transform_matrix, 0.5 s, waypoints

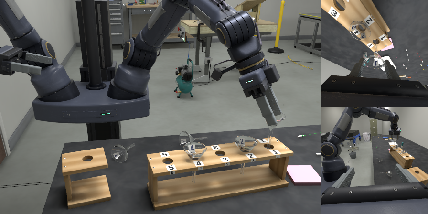R 380 -79 266, -3 97 -23, 100 4 2, 110. L 604 520 188, 28 42 -87, -83 55 0, 53. Camera 1222 210 485, -92 6 -40, 6 100 -1
right matrix: -0.030 0.999 -0.031 0.380 0.230 0.037 0.972 -0.079 0.973 0.022 -0.231 0.266; gripper: 0.110
left matrix: -0.476 -0.835 0.276 0.604 -0.723 0.550 0.417 0.520 -0.500 -0.001 -0.866 0.188; gripper: 0.053

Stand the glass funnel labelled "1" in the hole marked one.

right matrix: -0.031 0.999 -0.031 0.380 0.230 0.037 0.973 -0.079 0.973 0.023 -0.231 0.266
left matrix: -0.477 -0.835 0.275 0.603 -0.723 0.551 0.418 0.520 -0.500 0.000 -0.866 0.133; gripper: 0.048
